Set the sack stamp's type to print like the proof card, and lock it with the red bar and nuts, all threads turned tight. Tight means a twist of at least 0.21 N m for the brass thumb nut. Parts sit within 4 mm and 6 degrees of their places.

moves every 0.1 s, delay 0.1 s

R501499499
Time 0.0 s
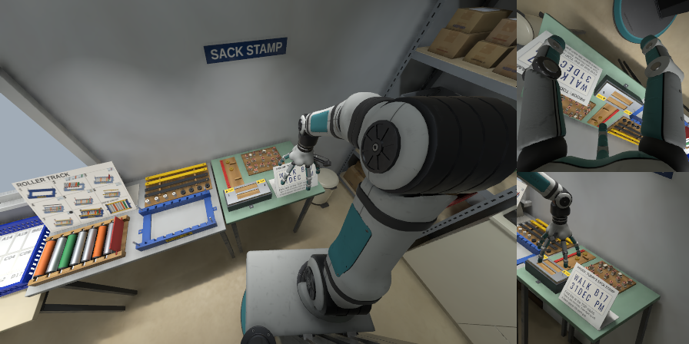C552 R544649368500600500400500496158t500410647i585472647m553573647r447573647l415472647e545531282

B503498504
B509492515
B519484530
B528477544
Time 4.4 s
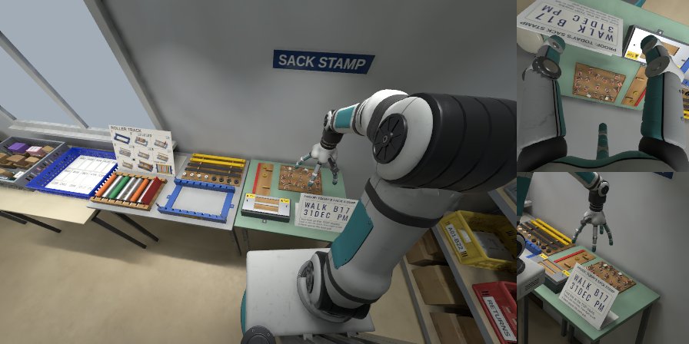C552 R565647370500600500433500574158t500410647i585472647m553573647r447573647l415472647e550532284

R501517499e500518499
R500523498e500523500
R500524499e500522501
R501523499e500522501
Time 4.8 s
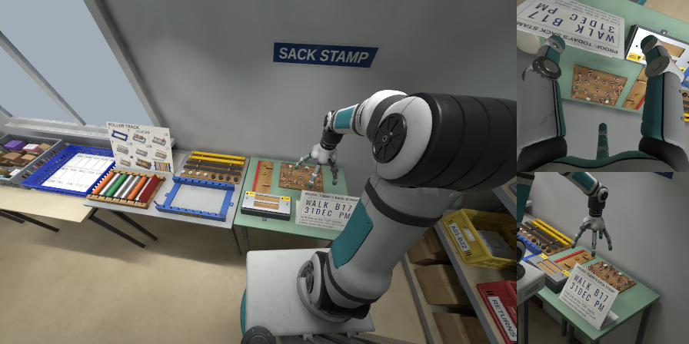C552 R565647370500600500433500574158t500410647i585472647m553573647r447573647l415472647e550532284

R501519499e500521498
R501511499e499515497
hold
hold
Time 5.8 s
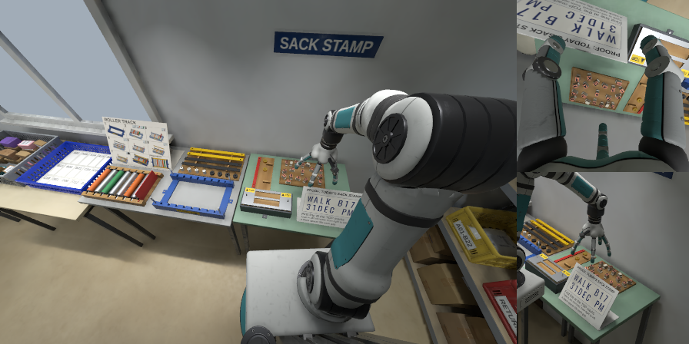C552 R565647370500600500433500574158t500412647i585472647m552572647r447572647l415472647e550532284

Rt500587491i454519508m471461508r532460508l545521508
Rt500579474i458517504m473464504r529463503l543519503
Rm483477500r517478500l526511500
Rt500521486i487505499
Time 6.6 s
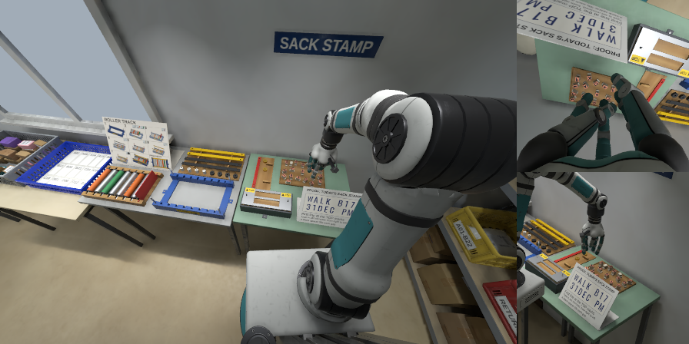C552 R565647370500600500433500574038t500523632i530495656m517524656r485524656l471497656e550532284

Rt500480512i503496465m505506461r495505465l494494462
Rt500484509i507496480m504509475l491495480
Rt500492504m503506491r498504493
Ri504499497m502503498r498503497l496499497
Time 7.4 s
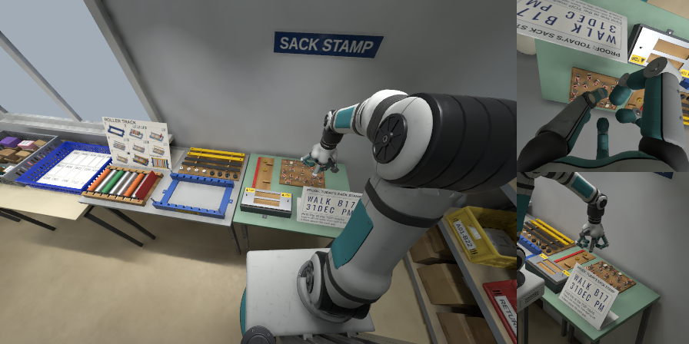C552 R565647370500600500433500574019t500498647i526492609m515521610r485520610l475492609e550532284

Rt500484503m495494502r504494502
Rt500484502m496494502r504494502
Rt500484501m496493501r505494501
Rt500486500m496493501r505494501
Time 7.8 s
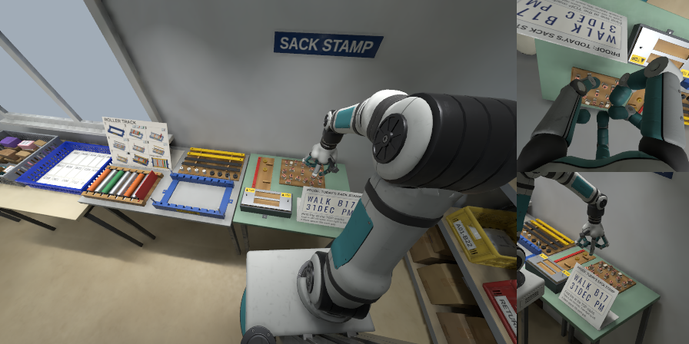C552 R565647370500600500433500574020t500476652i526491609m509513613r491513614l474492608e550532284

Rt500493499m495493501r505493501
Rt500500498m494494500r505494500
Rt500505497m494495501r505494501
Rt500506496m495497502r505496502
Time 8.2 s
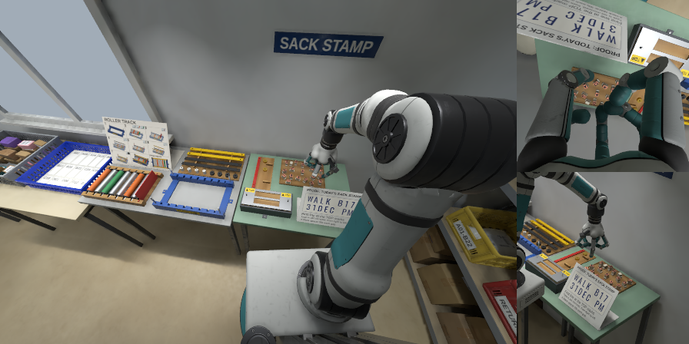C552 R565647370500600500433500574019t500465651i526491609m507505616r493506618l474492608e550532284

Rt500506496m495499503r505498502
Rt500505497m496501504r504500503
R497504504500497499500t500503498m496502504r503500504
R492514514500493499500t500501499m497502505r503501504
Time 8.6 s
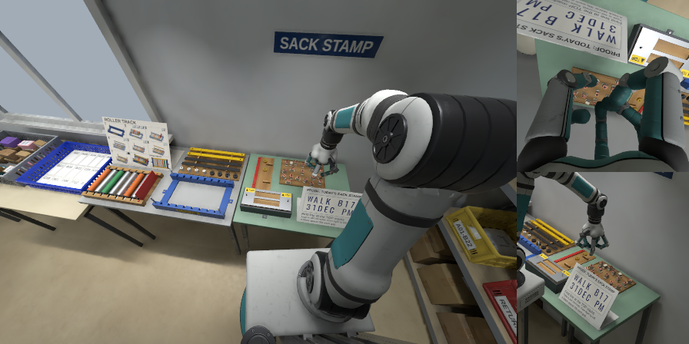C552 R565647370500600500433500574011t500473646i526491609m506502622r494504624l474492608e550532284

R485526526499485499500m498502505r503501504
R480536536499476499500m498502505r502501504
R477543541498469499500m499502505r501502504
R476545542498466499500m499503505r501502504
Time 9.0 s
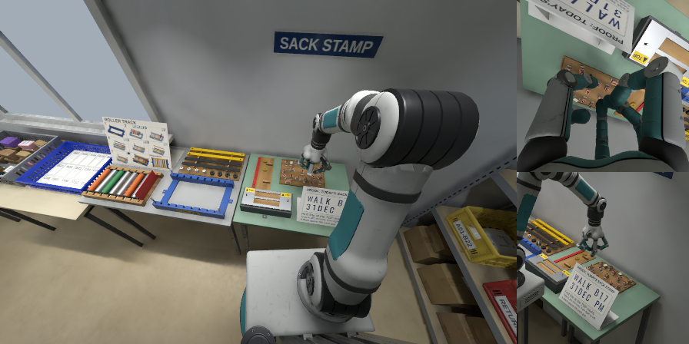C552 R561655378501600499422502562012t500474645i526491609m506505629r494506630l474492608e550537298

R475545542498465499500m500503505r500502504
R476545541498465499500m501503505r500502504
R477546540498465499500m501503505r499502504
R477546540497467500500m502504505r499503504
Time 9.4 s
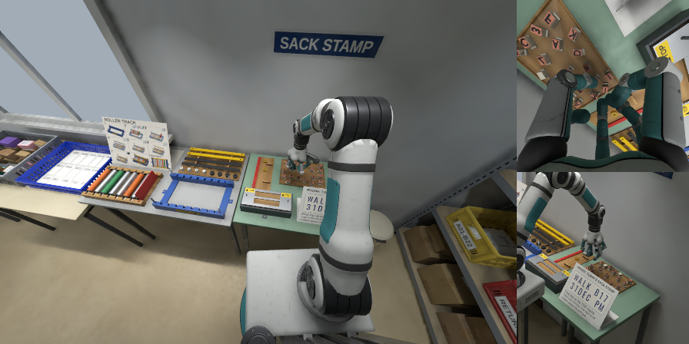C552 R550675396504600496402505517016t500474645i526491609m507508636r492509636l474492608e546552320

R480541536498473500500m502504505r499503504
R485532528499481500500m502504505r498503504
R491519517500490500500m503504504r498503504
R496508506501496500500m502503503r498503504
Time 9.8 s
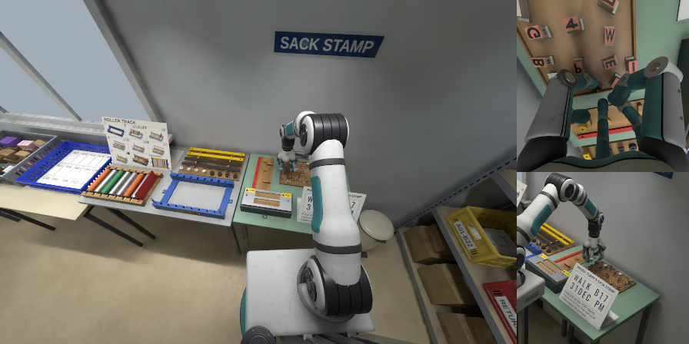C552 R541694411508599493404505473022t500474645i526491609m509513643r491513642l474492608e541571335

Rt500499501r498502503
Rt500498501
Rt500498501
hold
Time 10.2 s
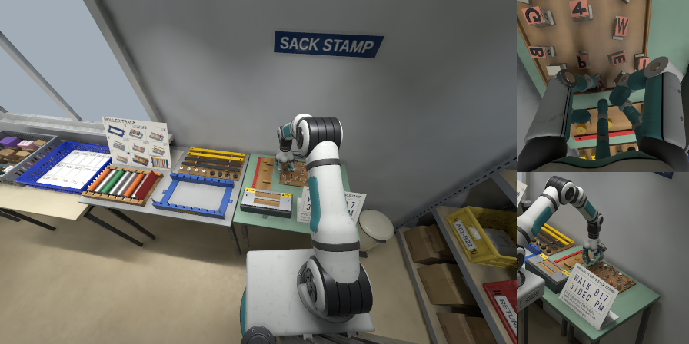C552 R539697415508599494406506467029t500473646i526491609m512516646r488516646l474492608e540574337

R501500500
R501505500
R501511500
R500513499
R500510499
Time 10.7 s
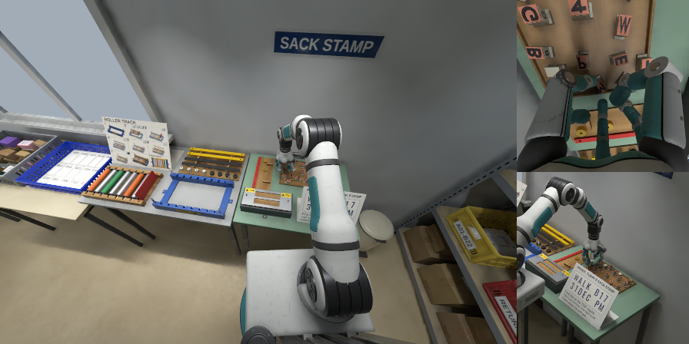C552 R539700415508599494406506467030t500472646i526491609m512516646r488516647l474492608e540575338

R500505499
R501501499
hold
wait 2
Rt500506500m495493500r505493500
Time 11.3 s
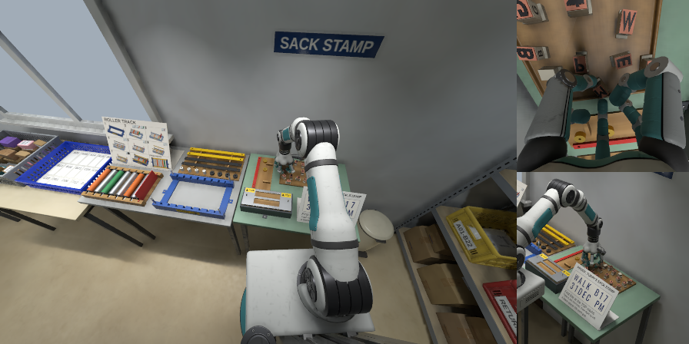C552 R539703415508599494406506467030t500472646i526491609m512516646r488516647l474492608e540577339

hold
Rm496495500r504495500
Rt500502500r503497499
Rt500504500m497496499r503496498
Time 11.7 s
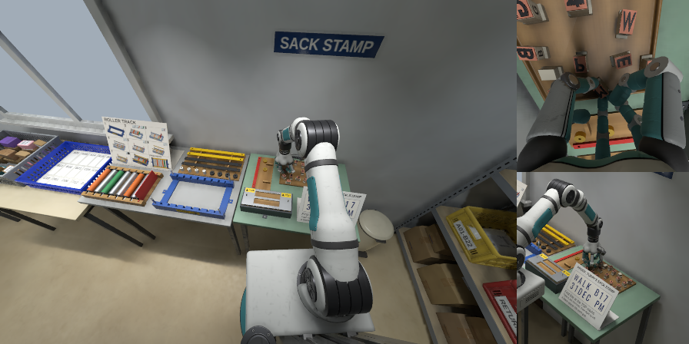C552 R539703415508599494406506467019t500476647i526491609m508511647r491511648l474492608e540577339

Rt500506499m497495498r504495497
Rt500507498m496494497r505494496
Rt500508497m496494496r505493495
Rt500508495m496493495r505492495
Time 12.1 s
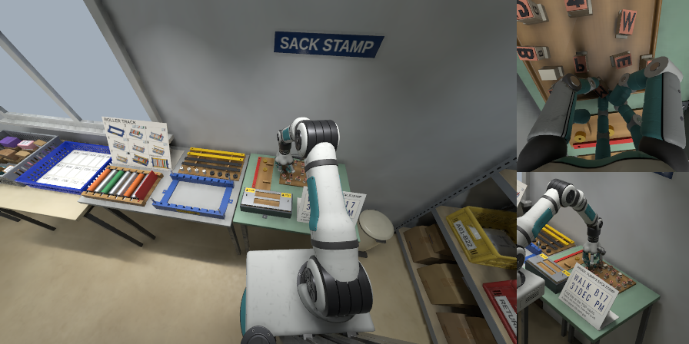C552 R539703415508599494406506467017t500477648i526491609m507510648r493511647l474492608e540577339

Rt500509494r505491494
hold
hold
R498483495500507501500
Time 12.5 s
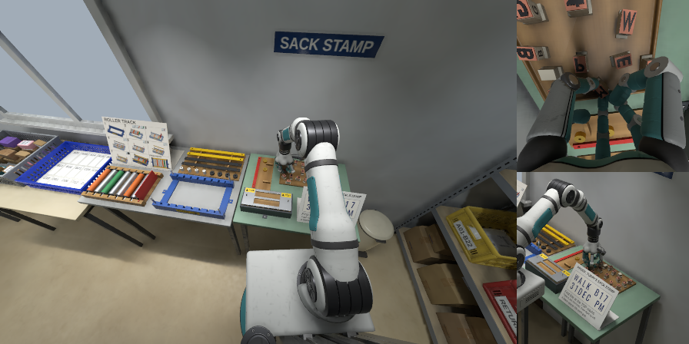C552 R539703415508599494406506467016t500476646i526491609m507510647r493510646l474492608e540577339

R493467489500516501500
R485457478500530501500
R479455468500541500500
R474457462499547500500
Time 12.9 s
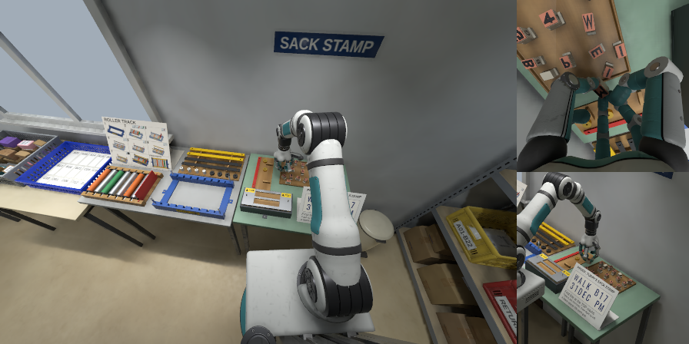C552 R534690408505600492400505499016t500476646i526491609m507510647r493510646l474492608e539568333

R470462458498550500500
R468469455496551500500
R466475452496551499500
R464485450495550499500
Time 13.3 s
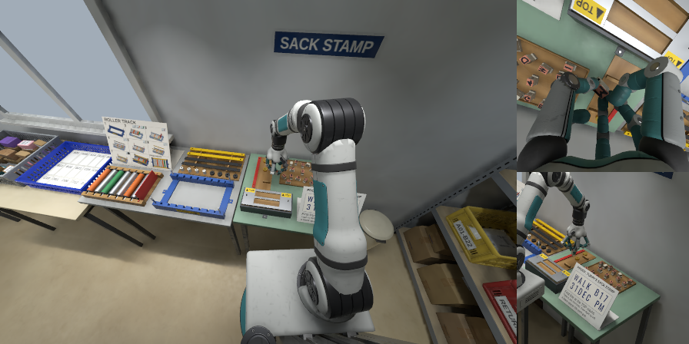C552 R521675391498599489426507566016t500476646i526491609m507510647r493510646l474492608e536552319

R463495448494550499500
R464505448493548498500
R466512450493544498500
R473518460494533498500
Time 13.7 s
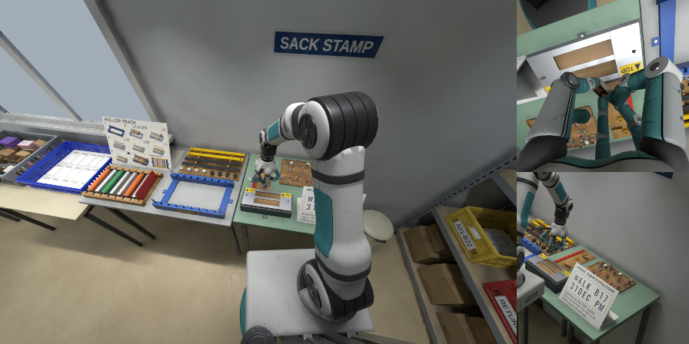C552 R507673372493599485480513597016t500476646i526491609m507510647r493510646l474492608e532543308

R481519472496521499500
R490512486498511500500
R497503495
hold
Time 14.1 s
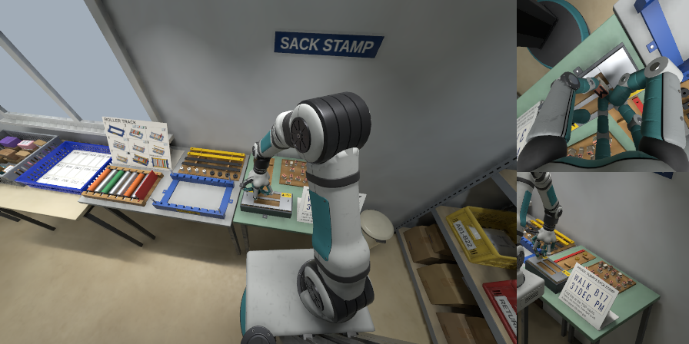C552 R498680359489598482516519597016t500476646i526491609m507510647r493510646l474492608e529543306

R502499499
hold
hold
R501505499500503499500
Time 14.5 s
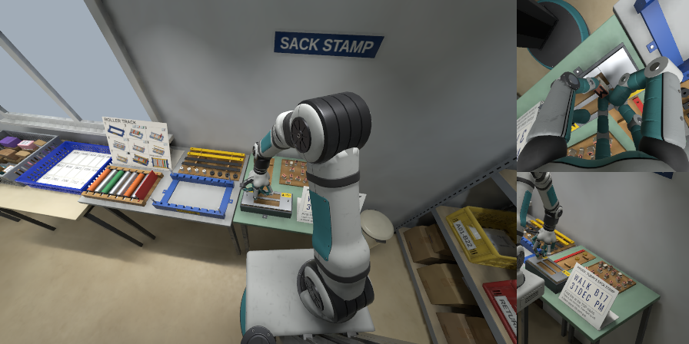C552 R498680359489598482516519597016t500476646i526491609m507510647r493510646l474492608e529543306

R502511499500505499500
R502513499
R501511499500501500500
R501507499
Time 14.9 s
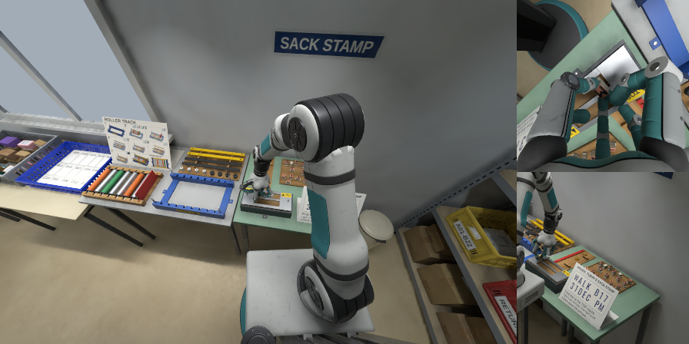C552 R498685359489598483520519596016t500476646i526491609m507510647r493510646l474492608e528545308

R501504499
R501502500501500500500
R501501500502500500500
R501501499504500499500
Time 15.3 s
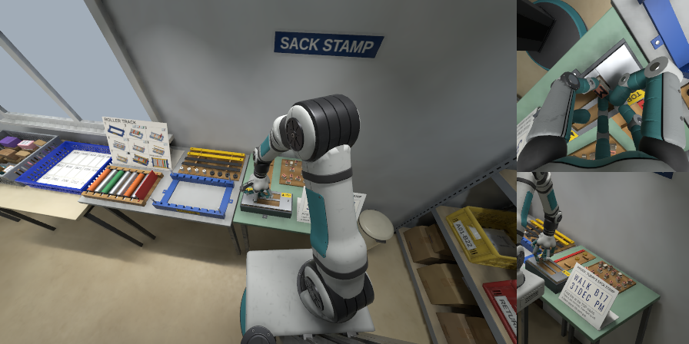C552 R498687359489598483520519596016t500476646i526491609m507510647r493510646l474492608e528546310

R500501497507500499500
R500501496509500499500
R500501496509500499500
R499500497
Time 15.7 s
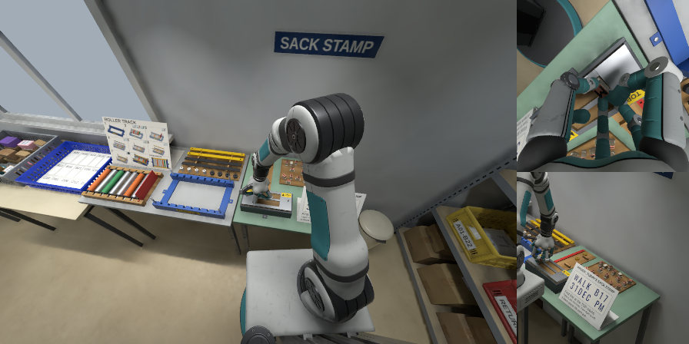C552 R498688359491599493521508597016t500476646i526491609m507509647r493510646l474492608e527544307

R499500498
hold
hold
hold
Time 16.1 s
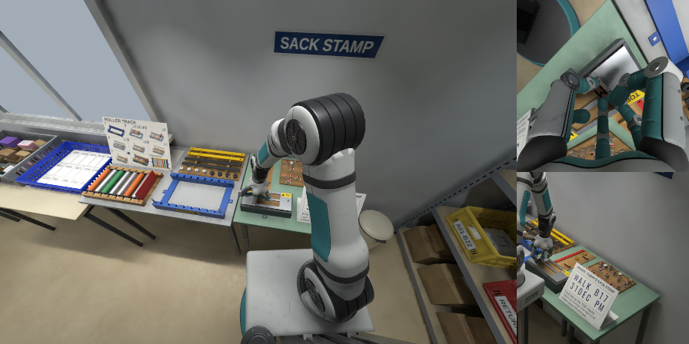C552 R497688358491600496521506598016t500476646i526491609m507509647r493510646l474492608e527543305

Rt500493500m505507500r495507500
Rt500489500
Rt500487499m505507500r495507500
Rt500497500m504505500r496506500
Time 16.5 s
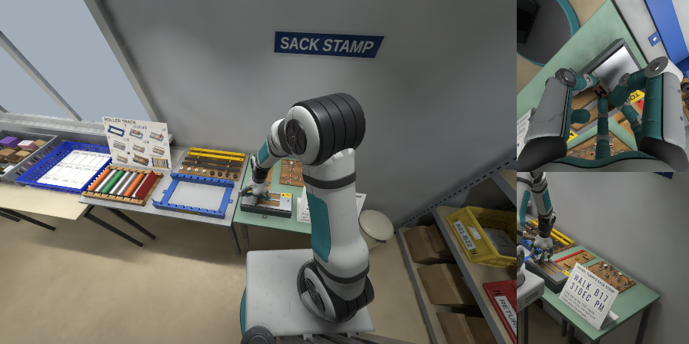C552 R497688358491600496521506598026t500471646i526491609m510513646r490514646l474492608e527543305

Rt500504500m501502500r499502501
Rt500506501m500500501r500500501
hold
Rt500502500m499499500r501498500
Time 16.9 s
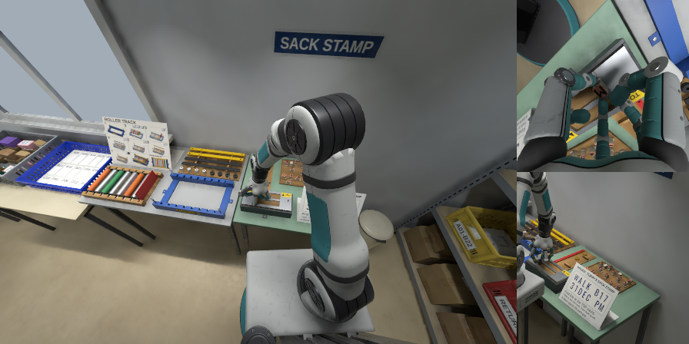C552 R497688358491600496521506598033t500470647i526491609m513517647r488518647l474492608e527543305

hold
Rr500499500
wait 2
R501496499
R501493499
R501490499
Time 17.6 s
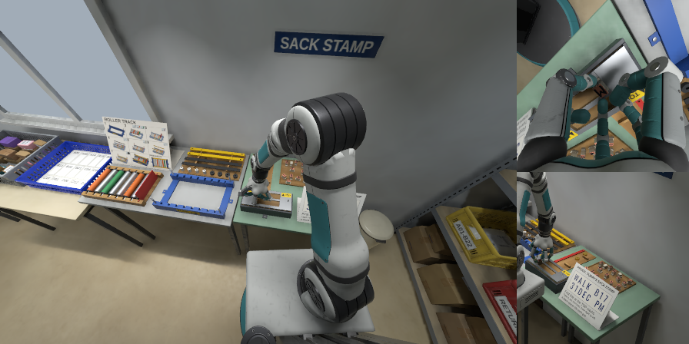C552 R497687358491600496521506598030t500471646i526491609m512517647r488516647l474492608e527543305

R503488501
R510488510
R520490521
R532491533501496500500
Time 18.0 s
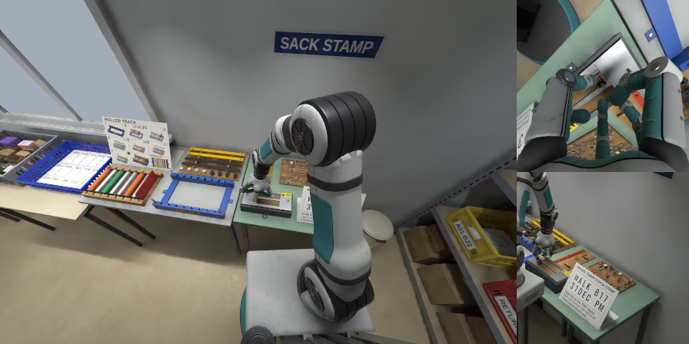C552 R500683362491600496521506598030t500471646i526491609m512517647r488516647l474492608e529541304

R540493542502490499500
R544497546503478499500
R544502547503467499500
R544507547504458498500
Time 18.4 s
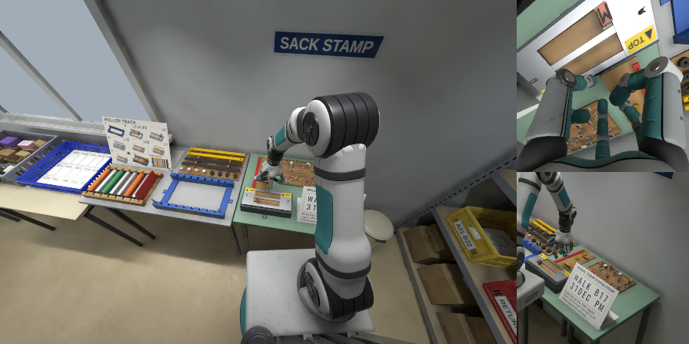C552 R516681380492600497497503600030t500471646i526491609m512517647r488516647l474492608e535545310

R543512547505453498500
R542516546504452498500
R542519545504452497500
R541521544504454497500
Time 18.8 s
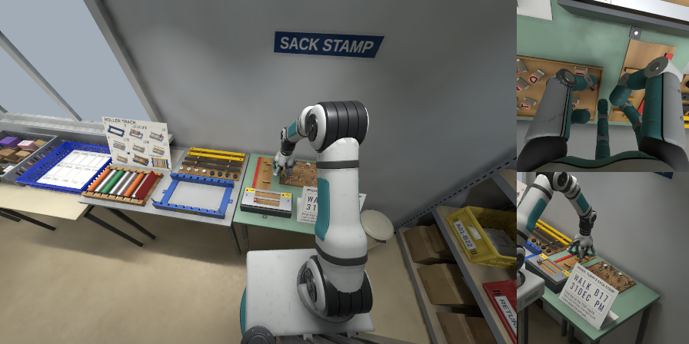C552 R535687400496600498435499576030t500471646i526491609m512517647r488516647l474492608e541555323

R539521541503458497500
R532519534502469498500
R523514525501480499500
R512507513501490499500
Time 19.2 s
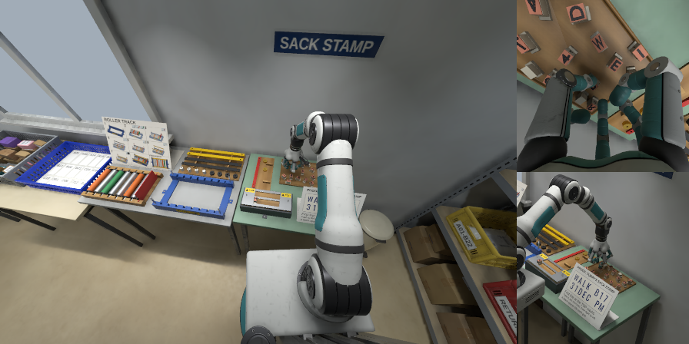C552 R550696417499600499405500532030t500471646i526491609m512517646r488516647l474492608e547570335

hold
R500499499
hold
R500500499
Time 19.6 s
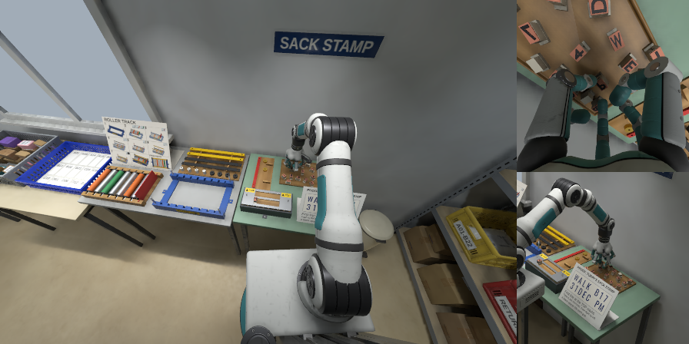C552 R552697419500600500404500526030t500471646i526491609m512517646r488516647l474492608e549573337

R500506499
R499513499
R499514500
R499510500
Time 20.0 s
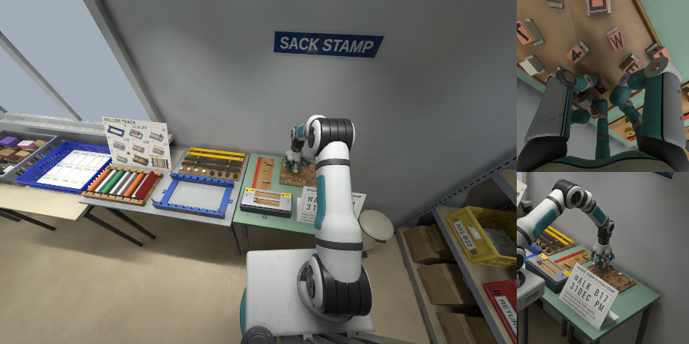C552 R551700419500600500404500526030t500471646i526491609m512517646r488516647l474492608e548575338

R499505499
R500501499
hold
hold
Rt500507500m495493500r505493500
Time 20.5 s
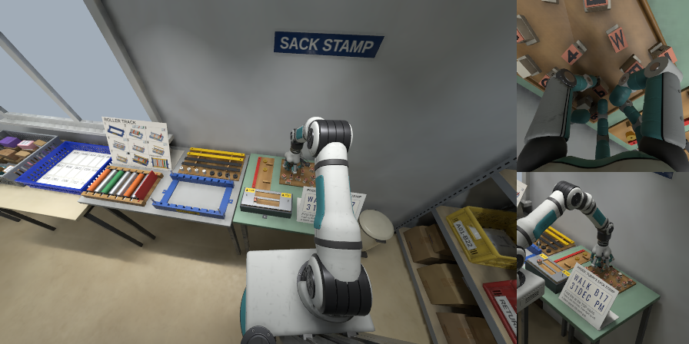C552 R551703419500600500404500526030t500471646i526491609m512517646r488516647l474492608e548577339

hold
Rt500505500
hold
Rt500503500m497496499r503496498
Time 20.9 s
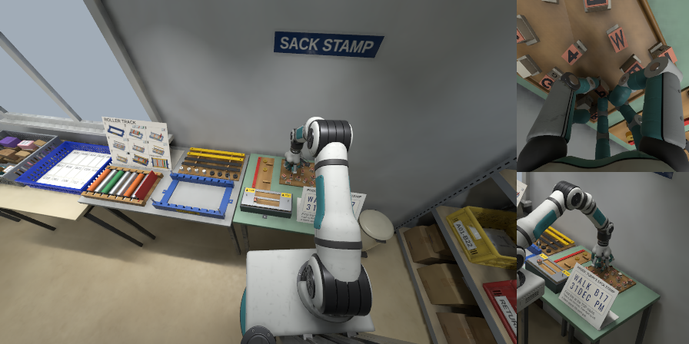C552 R551703419500600500404500526019t500476647i526491609m509511647r491511648l474492608e548577339

Rt500505499m495494498r504495497
Rt500506498m495494497r505494496
Rt500507497m495493496r506493495
Rt500508496m495493494
Rt500509495m496494495r506492494
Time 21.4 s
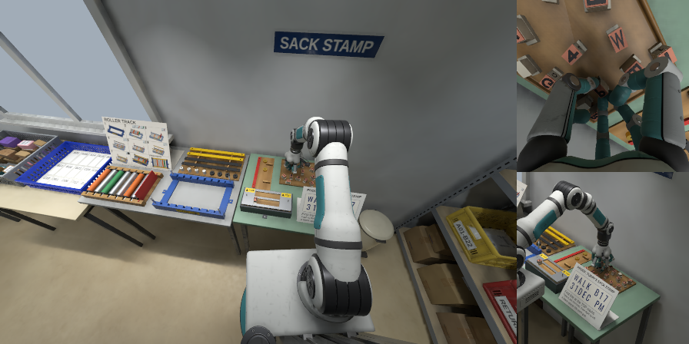C552 R551703419500600500404500526016t500476648i526491609m507510648r493510647l474492608e548577339

hold
hold
R496487493
R489475485500501500500
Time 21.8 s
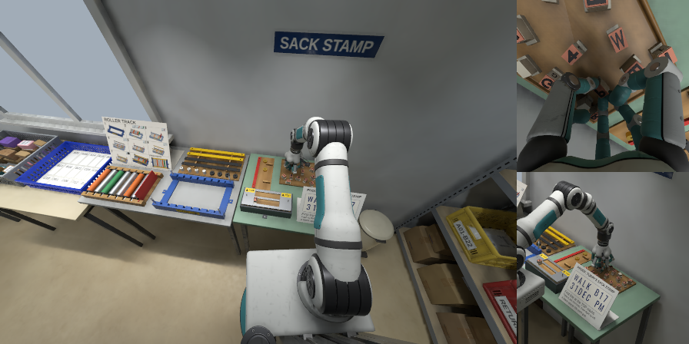C552 R551703419500600500404500526016t500476647i526491609m507510647r493510646l474492608e548577339

R478470471500504500500
R468473459499510500500
R463477453498521500500
R462482451496532500500
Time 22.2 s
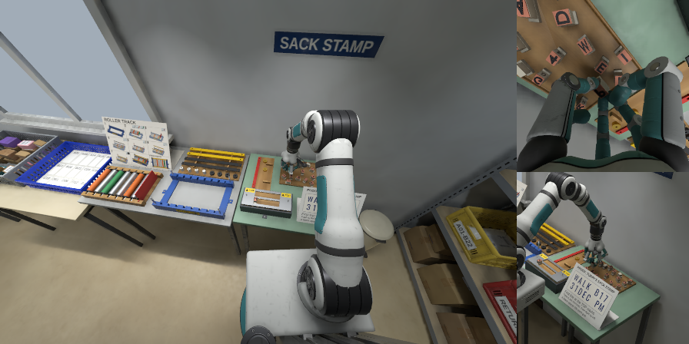C552 R542692408500600500406500533016t500476647i526491609m507510647r493510646l474492608e544563330

R462485451495540500500
R462487452495544499500
R462488452495545498500
R462489452495545498500
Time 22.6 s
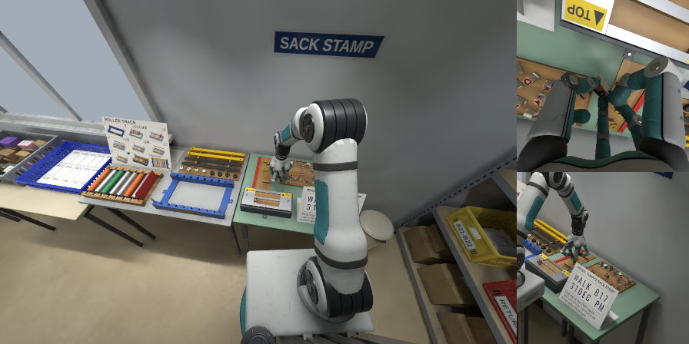C552 R525686387500600495437504578016t500476647i526491609m507510647r493510646l474492608e537551319

R462489452495543498500
R462490452495541497500
R468492458495532497500
R475494468497521498500
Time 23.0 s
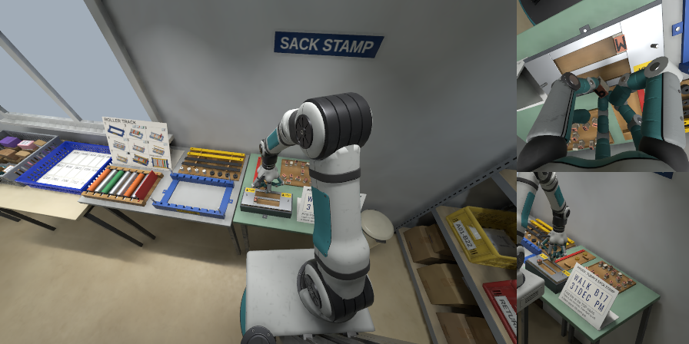C552 R509681367499599489496511599016t500476647i526491609m507510647r493510646l474492608e531544308

R486496481498511500500
hold
hold
R501499500
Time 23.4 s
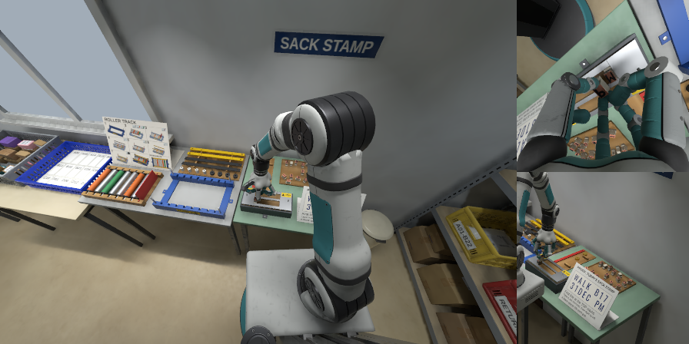C552 R502680358498599486516514598016t500476647i526491609m507510647r493510646l474492608e529542304

hold
R500504500499501500500
R500511501497503500500
R500513500
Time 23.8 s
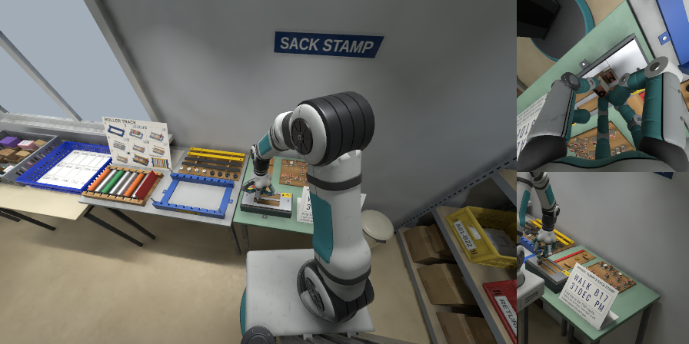C552 R502680358498599485516515598016t500476647i526491609m507510647r493510646l474492608e528542305

R500511500
R500508499
R500505499
R501503500
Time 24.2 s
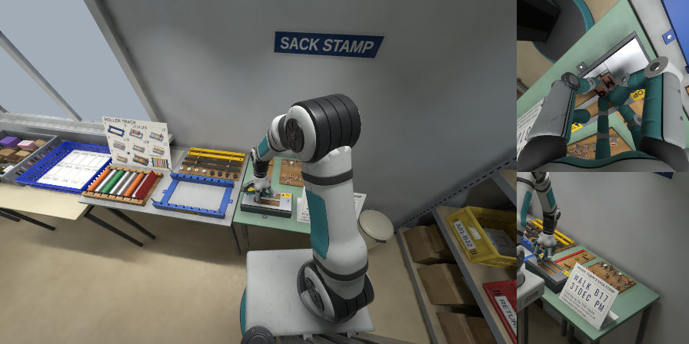C552 R501685358498599483518517597016t500476647i526491609m507510647r493510646l474492608e527545308

R501501501501500500500
R501501500503500500500
R500501497506500499500
R500502496509500498500
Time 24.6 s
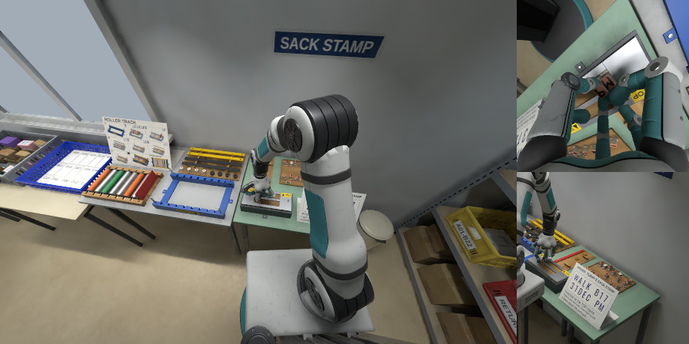C552 R501687359498599485518515597016t500476647i526491609m507510647r493510646l474492608e527545309

R500502496509500498500
R500500497506500499500
R500499498503500500500
hold
